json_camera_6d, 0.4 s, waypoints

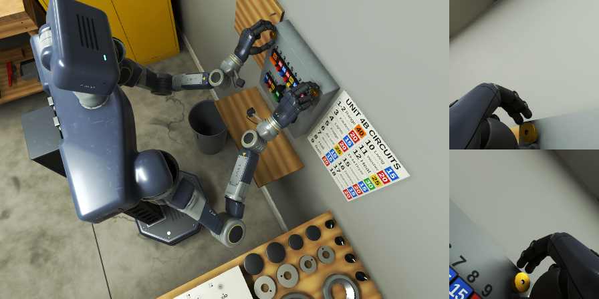R 275 -177 796, 91 -37 19, -6 -56 -83, 36, tips 15 21 124, 24 72 125, 6 73 125, -10 41 64, -22 40 57. L 163 -402 887, 91 -37 19, 12 67 73, 36, tips 15 -21 125, 24 -72 125, 6 -72 125, -10 -41 64, -22 -40 57. Base. Camera 1989, 3 -39 -92
{"right": {"position": [0.275, -0.177, 0.796], "rotation": [-0.408, -0.742, 0.533, -0.056, -0.562, -0.825], "gripper": 0.036, "thumb": [0.015, 0.021, 0.124], "index": [0.024, 0.072, 0.125], "middle": [0.006, 0.073, 0.125], "ring": [-0.010, 0.041, 0.064], "little": [-0.022, 0.040, 0.057]}, "left": {"position": [0.163, -0.402, 0.887], "rotation": [0.395, 0.640, -0.659, 0.121, 0.674, 0.728], "gripper": 0.036, "thumb": [0.015, -0.021, 0.125], "index": [0.024, -0.072, 0.125], "middle": [0.006, -0.072, 0.125], "ring": [-0.010, -0.041, 0.064], "little": [-0.022, -0.040, 0.057]}, "base": [0.000, 0.000, 0.000]}

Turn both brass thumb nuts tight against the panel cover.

{"right": {"position": [0.276, -0.175, 0.795], "rotation": [-0.262, -0.144, 0.954, -0.329, -0.916, -0.228], "gripper": 0.037, "thumb": [0.015, 0.021, 0.124], "index": [0.024, 0.072, 0.125], "middle": [0.006, 0.073, 0.125], "ring": [-0.010, 0.040, 0.066], "little": [-0.022, 0.040, 0.059]}, "left": {"position": [0.165, -0.400, 0.885], "rotation": [0.143, -0.157, -0.977, 0.390, 0.917, -0.090], "gripper": 0.036, "thumb": [0.015, -0.022, 0.125], "index": [0.024, -0.072, 0.125], "middle": [0.006, -0.072, 0.125], "ring": [-0.010, -0.040, 0.066], "little": [-0.022, -0.040, 0.059]}, "base": [0.000, 0.000, 0.000]}
